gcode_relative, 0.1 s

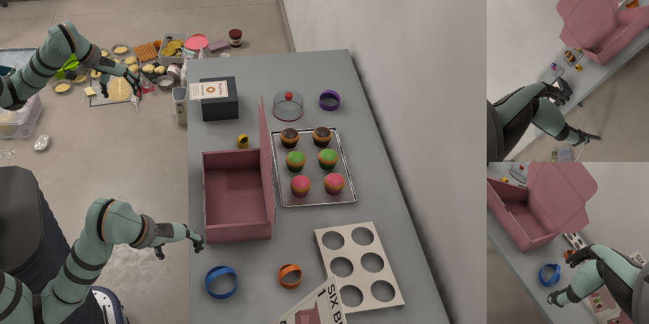R 443 -237 972, 6 -1 -100, 100 -7 7, 62, tips 13 3 105, 18 77 106, 4 77 105. L 421 287 997, 0 -1 -100, -99 17 -1, 66, tips 13 0 105, 18 -79 105, 4 -80 105. Base. Camera 399 -816 1880, 21 63 -75, 94 -34 -2

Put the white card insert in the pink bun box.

T1 G91 G1 X1.2 Y-0.6 Z-0.6 A0.0 B-0.3 C0.1 S52.0
T1 M100 (thumb) 0.1 11.2 0.2
T1 M100 (index) 0.0 -8.9 -0.3
T1 M100 (middle) 0.0 -4.4 0.1
T2 G91 G1 X-0.4 Y1.1 Z-0.2 A0.0 B0.0 C0.0 S62.0
T2 M100 (thumb) -1.0 5.4 -0.4
T2 M100 (index) 0.0 -2.0 -0.2
T2 M100 (middle) 0.0 -2.1 0.0
